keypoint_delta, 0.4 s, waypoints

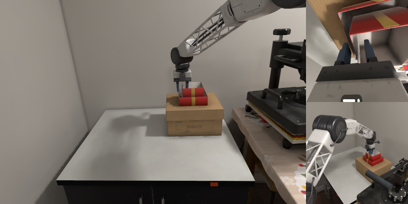R 138 377 1103, 0 100 0, 100 0 -8, 38. Camera 611, -3 37 93, 100 7 0

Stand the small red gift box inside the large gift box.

R499473499462500505542498498
